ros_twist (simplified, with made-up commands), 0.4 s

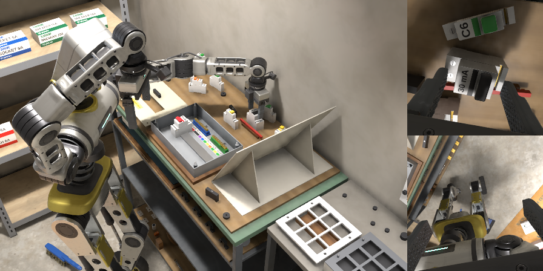R 298 -167 533, 0 0 -100, 0 -100 0, 110. L 549 447 87, 0 0 -100, 60 -80 0, 64. Base. Camera 664 -1083 1281, -16 74 -66, 98 19 -3

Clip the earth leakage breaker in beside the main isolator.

right_twist: {linear: {x: 0.000, y: 0.000, z: 0.000}, angular: {x: 0.00, y: 0.00, z: 0.00}}
right_gripper: {position: 0.110}
left_twist: {linear: {x: 0.000, y: 0.000, z: -0.034}, angular: {x: 0.00, y: -0.02, z: 0.00}}
left_gripper: {position: 0.064}
cmd_vel: {linear: {x: 0.000, y: 0.000}, angular: {z: 0.000}}
